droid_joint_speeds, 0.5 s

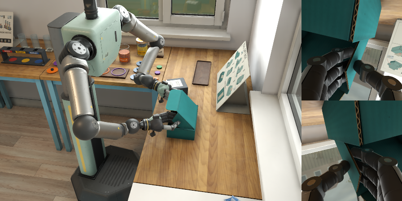R joints 52 53 -120 113 56 -12 -37, 514 -103 914, 81 57 -13, -57 82 7, 2, tips 0 -12 144, 23 7 146, 0 8 146, -23 9 146. L joints 38 41 -115 116 80 -26 -58, 486 93 917, 95 -30 -13, 29 95 -9, 0, tips 0 11 143, 23 -5 146, 0 -5 146, -23 -6 146. Torso joints 777. Base. Camera 795 -1232 1913, -28 75 -60, 95 32 -3

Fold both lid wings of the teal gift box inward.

[0.00, 0.00, 0.00, 0.00, 0.00, 0.00, 0.00, 0.84, 0.000, -0.022, 0.001, 0.000, 0.021, 0.001, 0.000, 0.018, 0.001, 0.000, 0.018, 0.001, 0.00, 0.00, 0.00, 0.00, 0.00, 0.00, 0.00, 1.00, 0.000, 0.000, 0.000, 0.000, 0.000, 0.000, 0.000, 0.000, 0.000, 0.000, 0.000, 0.000, 0.000, 0.000, 0.000, 0.000]
